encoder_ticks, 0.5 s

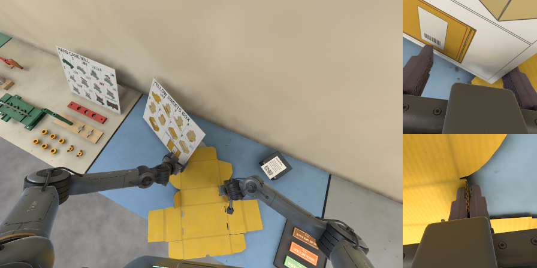R joints 14 33 -66 95 -49 -52 101, 259 -112 29, 2 11 -99, 20 -98 -10, 7. L joints 35 42 -100 94 5 -42 70, 394 155 45, 51 -17 -84, -42 -90 -7, 94. Torso joints 717. Base. Camera 215 6 944, 36 4 -93, 10 -99 0
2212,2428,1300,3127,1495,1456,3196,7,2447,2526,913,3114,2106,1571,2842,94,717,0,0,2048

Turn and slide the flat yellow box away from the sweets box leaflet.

2207,2431,1304,3120,1481,1440,3214,0,2450,2529,925,3102,2104,1566,2854,94,717,0,0,2048
